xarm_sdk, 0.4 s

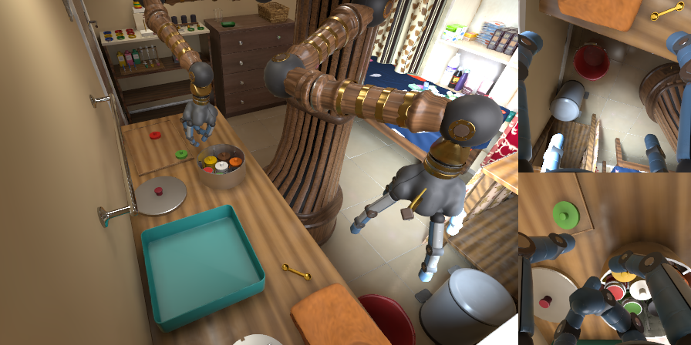R 570 -113 126, 8 -12 -99, -21 97 -14, 19, tips 0 -64 179, 21 0 178, 0 -26 113, -22 0 179. L 557 676 283, 0 0 -100, 70 -71 0, 195, tips 0 110 179, 110 0 179, 0 -110 179, -110 0 179. Base. Camera 1065 709 798, -53 -52 -67, -71 71 1
right.set_servo_cartesian([570.4, -113.2, 126.3, -172.1, 3.0, -167.4])
right.set_gripper_position(83)
right.move_thumb(0.0, -64.4, 179.2)
right.move_index(21.3, -0.2, 178.5)
right.move_middle(0.0, -25.8, 113.1)
right.move_ring(-21.6, 0.4, 179.1)
left.set_servo_cartesian([556.8, 675.5, 282.6, -179.8, 0.2, 44.7])
left.set_gripper_position(850)
left.move_thumb(0.0, 109.7, 178.9)
left.move_index(109.8, 0.0, 178.8)
left.move_middle(0.0, -109.8, 178.8)
left.move_ring(-109.8, 0.0, 178.8)
base.move(0.0, 0.0, 0.0)

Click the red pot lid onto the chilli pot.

right.set_servo_cartesian([586.0, -211.1, 125.5, -172.0, 1.9, -165.0])
right.move_thumb(0.0, -64.5, 179.2)
right.move_index(21.4, -0.5, 178.8)
right.move_middle(0.0, -25.7, 113.1)
right.move_ring(-21.1, 0.3, 179.5)
left.set_servo_cartesian([556.8, 674.8, 282.8, -179.8, 0.1, 44.7])
